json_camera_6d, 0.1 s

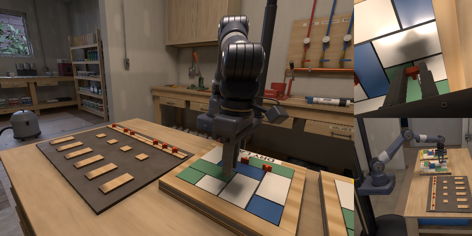R 119 106 404, -2 96 27, -62 20 -76, 21. Base. Camera 290, 2 -96 -27
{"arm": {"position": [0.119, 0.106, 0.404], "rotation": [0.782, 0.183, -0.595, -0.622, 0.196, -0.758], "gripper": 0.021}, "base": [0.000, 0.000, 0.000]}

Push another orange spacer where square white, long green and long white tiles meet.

{"arm": {"position": [0.119, 0.114, 0.406], "rotation": [0.782, 0.183, -0.595, -0.622, 0.196, -0.758], "gripper": 0.000}, "base": [0.000, 0.000, 0.000]}
